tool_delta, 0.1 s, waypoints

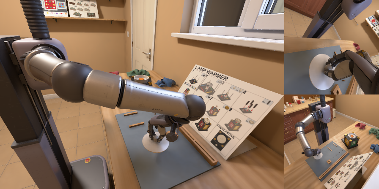R 59 366 352, 0 100 0, -72 0 70, 9, tips 12 26 104, 22 48 105, 5 47 105, -8 34 49. Base. Camera 458, 1 47 88, 100 -2 0

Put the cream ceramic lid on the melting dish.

R401581451501499499491t502519493i497489496m500493496r500501499 B500500500
